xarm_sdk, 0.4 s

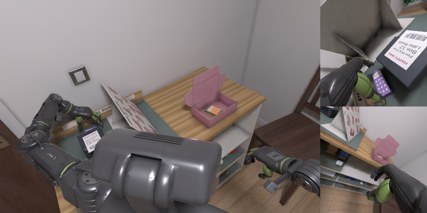R 384 -171 129, 14 13 -98, 69 69 19, 40, tips 15 19 124, 24 74 125, 7 74 126, -10 40 66, -22 39 60. L 358 641 75, 0 0 -100, -68 73 1, 96, tips 15 12 123, 23 -104 125, 6 -106 125, -10 -40 66, -22 -39 60. Base. Camera -67 -92 785, 64 40 -66, 44 -89 -12
right.set_servo_cartesian([383.5, -170.8, 129.4, 169.1, 0.6, 134.9])
right.set_gripper_position(353)
right.move_thumb(15.2, 19.4, 124.3)
right.move_index(23.6, 74.3, 125.3)
right.move_middle(6.6, 74.2, 125.5)
right.move_ring(-9.9, 40.0, 66.4)
right.move_little(-21.6, 38.9, 60.0)
left.set_servo_cartesian([357.6, 641.1, 74.8, 179.7, -0.1, -136.8])
left.set_gripper_position(850)
left.move_thumb(15.1, 12.2, 123.0)
left.move_index(23.5, -104.4, 124.7)
left.move_middle(6.4, -106.4, 125.1)
left.move_ring(-9.9, -40.4, 65.8)
left.move_little(-21.5, -38.8, 59.6)
base.move(0.0, 0.0, 0.0)

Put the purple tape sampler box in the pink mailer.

right.set_servo_cartesian([383.3, -170.7, 129.5, 169.0, 0.6, 134.9])
right.set_gripper_position(355)
right.move_thumb(15.3, 19.6, 123.9)
right.move_middle(6.6, 74.4, 125.6)
right.move_ring(-9.8, 40.1, 66.8)
right.move_little(-21.4, 39.0, 60.1)
left.set_servo_cartesian([356.7, 639.1, 48.1, 179.8, 0.0, -136.0])
left.move_thumb(15.2, 12.2, 123.4)
left.move_index(23.5, -106.3, 124.5)
left.move_middle(6.3, -106.5, 125.7)
left.move_ring(-10.0, -40.6, 65.8)
left.move_little(-21.3, -38.8, 59.6)
base.move(0.1, -0.2, 0.0)
